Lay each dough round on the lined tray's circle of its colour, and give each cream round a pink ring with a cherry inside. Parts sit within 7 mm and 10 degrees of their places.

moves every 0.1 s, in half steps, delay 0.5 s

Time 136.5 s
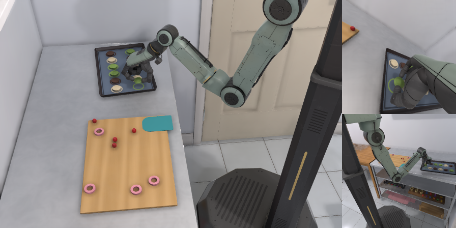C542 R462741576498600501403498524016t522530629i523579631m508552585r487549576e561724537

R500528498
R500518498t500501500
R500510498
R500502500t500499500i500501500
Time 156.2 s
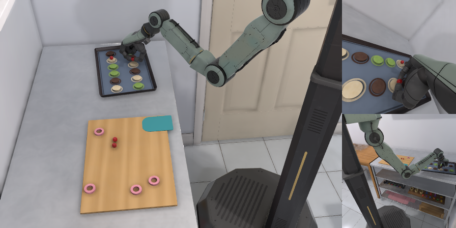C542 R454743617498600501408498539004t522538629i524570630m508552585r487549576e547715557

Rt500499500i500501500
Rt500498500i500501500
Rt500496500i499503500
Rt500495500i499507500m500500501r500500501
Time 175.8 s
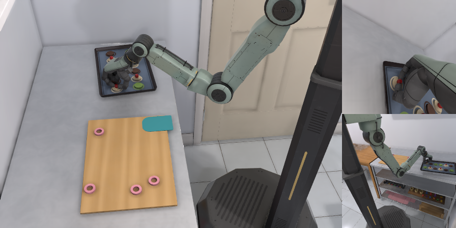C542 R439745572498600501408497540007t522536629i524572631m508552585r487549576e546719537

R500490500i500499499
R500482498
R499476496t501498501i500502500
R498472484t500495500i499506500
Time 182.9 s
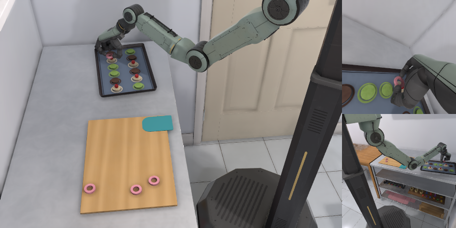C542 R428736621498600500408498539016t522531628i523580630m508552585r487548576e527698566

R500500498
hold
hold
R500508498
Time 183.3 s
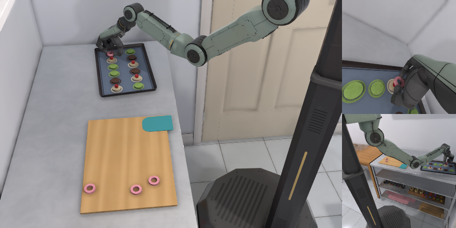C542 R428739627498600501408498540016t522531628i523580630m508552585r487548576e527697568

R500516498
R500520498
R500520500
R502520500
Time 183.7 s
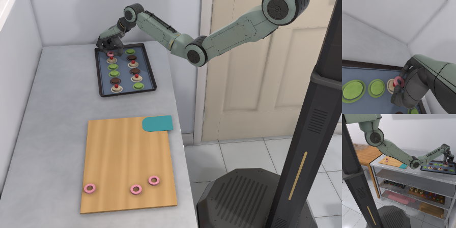C542 R428739626498600501408498540016t522531628i523580630m508552585r487548576e527697567

R502516500
R500508500i500499500
Rt500499500i500501500
R500500500
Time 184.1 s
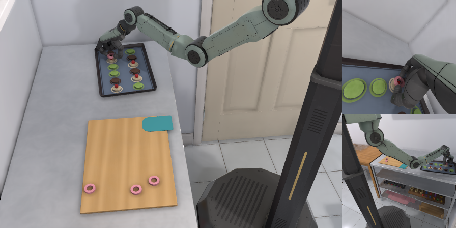C542 R428743626498600501408498540016t522531628i523580630m508552585r487548576e527698567

Rt500498500i500501500
Ri500501500
Rt500497500i500503500
Rt500496500i500504500
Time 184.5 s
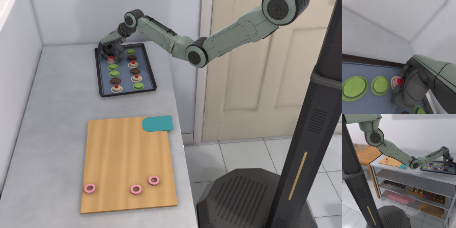C542 R428745626498600501408498540016t522531628i523580630m508552585r487548576e527698567

Rt500497500i499504500m500500501r500500501
Ri499503500m500500503r500500503
hold
R500494500m500500503r500500502
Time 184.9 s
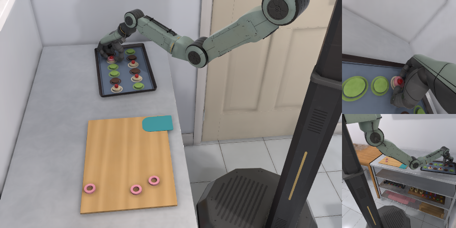C542 R428745626498600501408498540019t522528628i523582630m508552585r487548576e527698567

R500488500r500500501
R500480498t500500501r500500501
R500476494t500498501i500502500
R505470480
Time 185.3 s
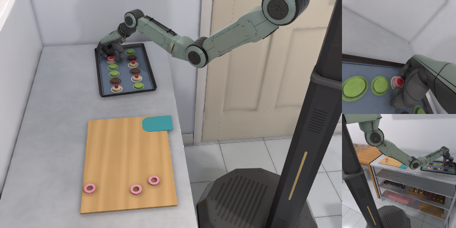C542 R428745626498600501408498540025t522526628i522586630m508552588r487548578e527698567

R512470464498498500500
R518476442
R522484424500498500500
R526494409500496500500
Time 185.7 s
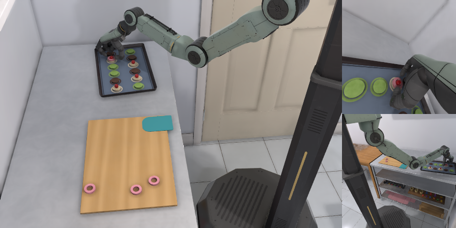C542 R428742626498600501408498540025t522525629i522587630m508552589r487548579e527698567

R530498398
R531500393500498498500
R529502394500496498500
R529502394
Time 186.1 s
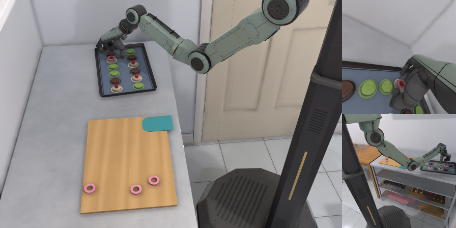C542 R432736613497600501408497539028t522524629i522589630m508552589r487548580e532705560

R531502393498496499500
R531502395
R531502395498498499500
R531500393500496498500
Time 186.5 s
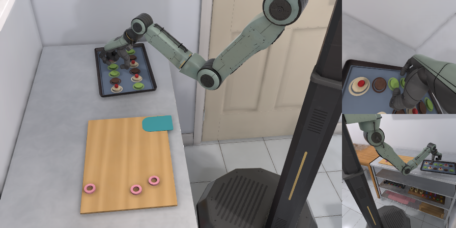C542 R439735590497600502407496536028t522524629i522589630m508552589r487548580e540714547

R529500394500496498500
R529502394498496499500
R529502394
R531500395
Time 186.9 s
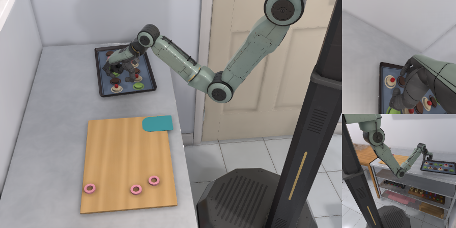C542 R446735567497600501406497535028t522524629i522589630m508552589r487548580e549721536

R531500395500496498500
R529500396
R529502396498496499500
R529502396
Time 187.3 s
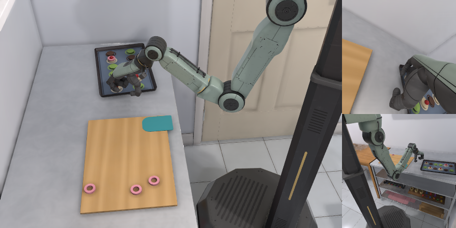C542 R453735543497600501406497533028t522524629i522589630m508552589r487548580e557724527

R531500395498496500500
R531500395
R531500395500496498500
R529500396
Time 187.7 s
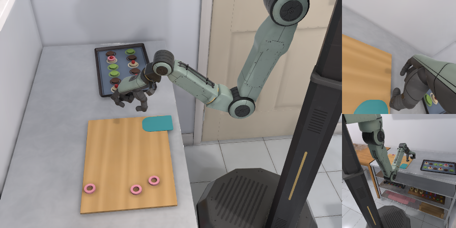C542 R460735520497600501405497530028t522524629i522589630m508552589r487548580e564726521

R529500396498496499500
R529500396
R529500396500498498500
R529500396500496498500
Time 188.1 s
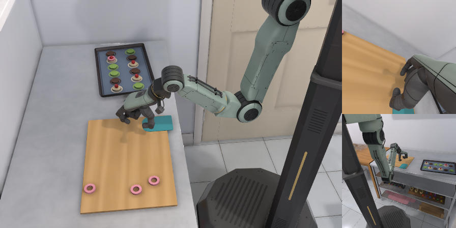C542 R467735497497600501404497528028t522524629i522589630m508552589r487548580e567726517

R530502398
R526502409498496500500
R522504422
R518508442498498499500
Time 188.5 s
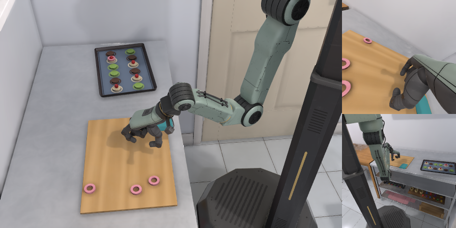C542 R474735473497600501404497527028t522524629i522589630m508552589r487548580e566725510

R512512458498498499500
R506512474
R503510489500498500500
R501506498
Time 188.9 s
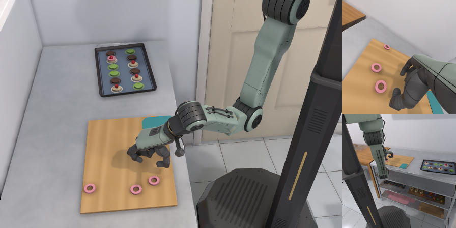C542 R481736452497600501403496524028t522524629i522589630m508552589r487548580e564723502

hold
R500502500
hold
R500502500
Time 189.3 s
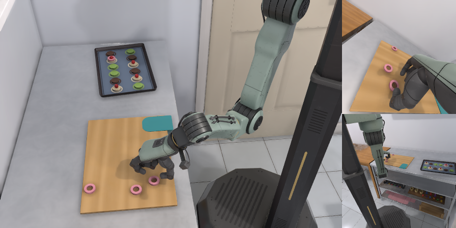C542 R482739446497600501403497523028t522524629i522589630m508552589r487548580e564723500

R502518501
R502536501
R502532500
R500520500
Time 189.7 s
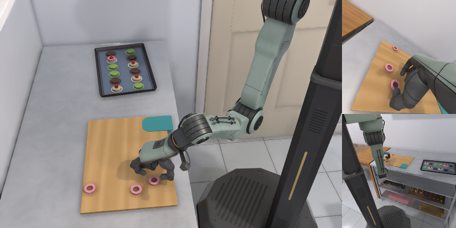C542 R483739446497600501403497523028t522524629i522589630m508552589r487548580e565723500

R500510500
hold
Rt500502500i500498500
Rt500505500i500495500
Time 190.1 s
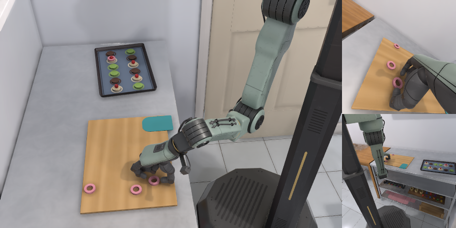C542 R483745446497600501403497523028t522524629i522589630m508552589r487548580e566724502

hold
Rt500504500i500495500
Rt500503500i500495500
Ri500495500
Rt500498500i500500501
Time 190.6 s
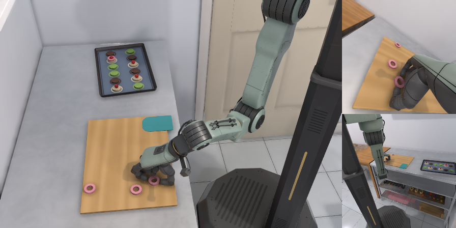C542 R483746446497600501403497523026t522525629i522588630m508552589r487548580e567724502

Rt500499500i500500499m500500498r500500499
Rm500500497r500500497
R500498500t500501500i500499500
R500492500m500500498r500500498
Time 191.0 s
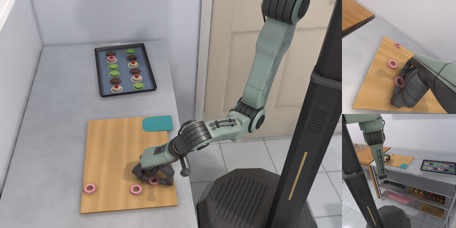C542 R483746446497600500403497523019t522529628i523581630m508552589r487548580e567724502

R500482502i500498500m500500498r500500499
R500472506t500501500
R496466517r500501499
R494466534
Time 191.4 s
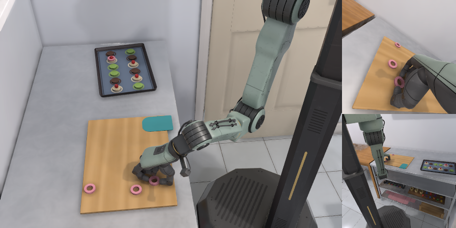C542 R483746446497600501403497523019t522528628i523581630m508552587r487548577e567724502

R491472556t500501500
R489482577i500498500
R485492595
R482496601
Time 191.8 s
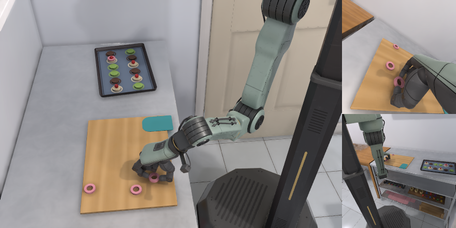C542 R483740448497600501403497523018t522529629i523580630m508552585r487549576e566724501

R483500605
R484500607
R484500607
R483500605t500502499i500498499
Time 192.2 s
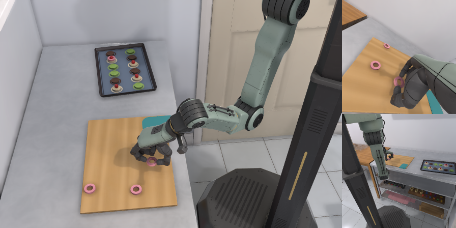C542 R480736464497600500403497523018t522529629i523580631m508552585r487549575e567725508

R483500605
R483500605
R483502605
R483500605
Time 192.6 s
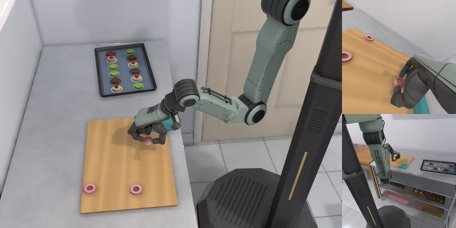C542 R476735488497600500403497523017t522529629i523580631m508552585r487549575e572727517

R483498605
R483500605
R483500605500502500500
R483500605
